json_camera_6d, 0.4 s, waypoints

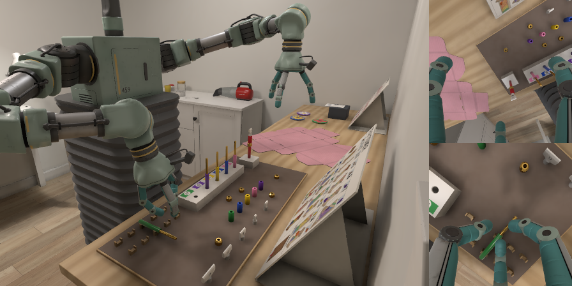R -112 160 664, 27 88 39, -39 47 -79, 28, tips 0 -22 147, 19 11 147, -19 11 147. L 240 -146 892, 0 94 35, -54 30 -78, 142, tips 0 82 147, 71 -41 147, -71 -41 147. Base. Camera 1274, 0 -94 -35
{"right": {"position": [-0.112, 0.160, 0.664], "rotation": [0.883, -0.062, -0.465, -0.386, 0.468, -0.795], "gripper": 0.028, "thumb": [0.000, -0.022, 0.147], "index": [0.019, 0.011, 0.147], "middle": [-0.019, 0.011, 0.147]}, "left": {"position": [0.240, -0.146, 0.892], "rotation": [0.838, 0.192, -0.510, -0.545, 0.297, -0.784], "gripper": 0.142, "thumb": [0.000, 0.082, 0.147], "index": [0.071, -0.041, 0.147], "middle": [-0.071, -0.041, 0.147]}, "base": [0.000, 0.000, 0.000]}

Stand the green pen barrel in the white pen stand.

{"right": {"position": [-0.117, 0.196, 0.660], "rotation": [0.836, 0.183, -0.517, -0.549, 0.294, -0.783], "gripper": 0.028, "thumb": [0.000, -0.022, 0.147], "index": [0.019, 0.011, 0.147], "middle": [-0.019, 0.012, 0.147]}, "left": {"position": [0.240, -0.146, 0.893], "rotation": [0.839, 0.192, -0.510, -0.545, 0.297, -0.784], "gripper": 0.142, "thumb": [0.000, 0.082, 0.147], "index": [0.071, -0.041, 0.147], "middle": [-0.071, -0.041, 0.147]}, "base": [0.000, 0.000, 0.000]}
